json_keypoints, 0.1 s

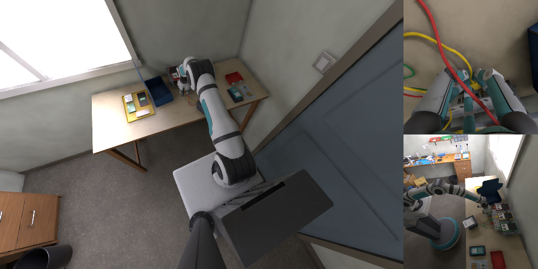R 804 -89 876, 27 -7 -96, 96 7 26, 14, tips 0 -11 144, 9 -1 144, 13 11 147, -15 9 146, -7 -2 143. Base. Camera 2 158 1696, 41 -21 -89, -44 -90 0
{"arm": {"points": [772.3, -80.5, 991.2, 787.9, -90.3, 871.4, 820.8, -88.0, 880.3], "thumb": [0.0, -11.2, 144.5], "index": [9.0, -1.5, 143.6], "middle": [13.4, 10.6, 146.7], "ring": [-14.5, 8.7, 146.4], "little": [-7.4, -2.5, 143.0]}, "base": [0.0, 0.0, 0.000]}

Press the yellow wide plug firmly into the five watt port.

{"arm": {"points": [772.4, -80.7, 990.3, 794.1, -90.0, 872.2, 813.5, -88.6, 877.4], "thumb": [0.0, -8.2, 142.5], "index": [4.0, -1.5, 140.6], "middle": [2.4, 1.6, 140.7], "ring": [-2.5, 1.8, 140.4], "little": [-4.4, -1.5, 141.0]}}
